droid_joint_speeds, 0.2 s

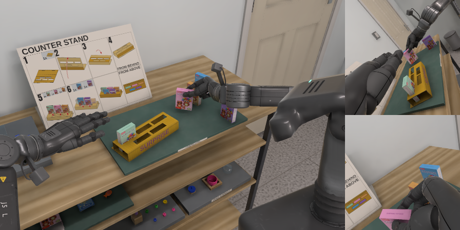R joints 107 30 -92 96 -148 59 -35, 697 -30 113, 54 67 -50, 78 -62 1, 5, tips 15 32 124, 17 60 126, 6 44 68, -10 40 60, -21 39 54. L joints 62 74 -20 90 -51 76 132, 496 357 149, 23 -43 -87, -41 77 -49, 30, tips 55 -104 75, 27 -143 97, 4 -153 102, -17 -142 101, -40 -120 88. Torso joints 154. Base. Camera -110 377 697, 73 -32 -60, -40 -92 0

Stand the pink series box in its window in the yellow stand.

[0.00, 0.03, 0.03, -0.04, 0.12, -0.65, -0.38, 1.00, 0.000, 0.000, 0.000, 0.000, 0.000, 0.000, 0.000, 0.000, -0.008, 0.000, 0.004, -0.008, -0.001, 0.004, -0.005, 0.00, 0.00, 0.00, 0.00, 0.00, 0.00, 0.00, 0.69, 0.000, 0.000, 0.000, 0.000, 0.000, 0.000, 0.000, 0.000, 0.000, 0.000, 0.000, 0.000, 0.000, 0.000, 0.000, 0.000, 0.000, 0.000, 0.00]
